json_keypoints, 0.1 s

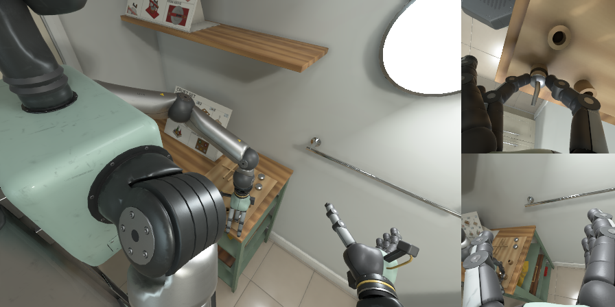R 409 -464 392, 91 35 -21, 30 -92 -25, 126, tips 0 -75 145, 23 74 147, 0 74 147, -23 74 147. L 416 -120 45, -3 -1 -100, 92 40 -3, 17, tips 0 18 144, 23 -85 142, 0 -17 146, -23 -85 142. Base. Camera 4 -382 851, 58 45 -68, 64 -76 4
{"right": {"points": [299.2, -506.1, 416.8, 387.1, -396.7, 410.2, 430.4, -531.2, 373.2], "thumb": [0.0, -75.3, 145.1], "index": [23.0, 73.7, 146.7], "middle": [0.0, 73.7, 146.7], "ring": [-23.0, 73.7, 146.7]}, "left": {"points": [419.7, -118.4, 165.4, 433.2, -112.2, 44.9, 399.1, -127.0, 46.1], "thumb": [0.0, 18.3, 144.2], "index": [23.0, -85.4, 141.7], "middle": [0.0, -16.6, 146.3], "ring": [-23.0, -85.5, 141.9]}, "base": [0.0, 0.0, 0.000]}

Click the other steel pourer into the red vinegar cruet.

{"right": {"points": [299.1, -506.0, 416.8, 387.0, -396.7, 410.2, 430.3, -531.2, 373.3], "index": [23.0, 73.6, 146.8], "middle": [0.0, 73.6, 146.8], "ring": [-23.0, 73.6, 146.8]}, "left": {"points": [420.3, -108.9, 186.6, 426.9, -105.7, 66.3, 406.7, -114.5, 67.0], "thumb": [0.0, -6.6, 132.3], "index": [23.0, -81.4, 143.7], "middle": [0.0, 19.4, 125.3], "ring": [-23.0, -84.1, 142.7]}, "base": [-0.1, 0.0, 0.000]}
